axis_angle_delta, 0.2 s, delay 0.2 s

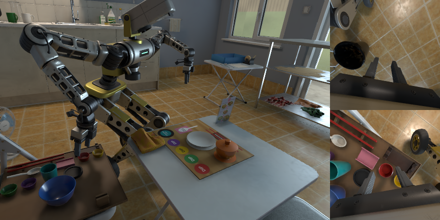R 49 -469 498, -24 -3 -97, -11 99 0, 58. L 265 399 597, 0 0 -100, 0 100 0, 36. Base. Camera 605 -1009 1012, -31 86 -41, 93 35 4

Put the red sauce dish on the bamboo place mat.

right position: 0.1 0.1 -0.5; rotation: 0.81 0.39 -0.43 0.1
left position: 0.0 0.0 0.0
base: 0.0 0.0 0.0
